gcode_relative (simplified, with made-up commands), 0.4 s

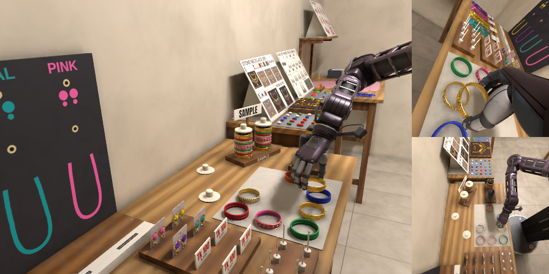R 376 -71 78, 0 0 -100, 58 82 0, 61, tips 13 4 105, 18 78 105, 3 77 106, -10 73 102, -23 75 92. Base. Camera 388 688 454, 33 -89 -32, -94 -34 -4

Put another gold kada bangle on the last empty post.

G91 G1 X6.1 Y-74.5 Z43.8 A0.0 B0.0 C0.0 S45.9
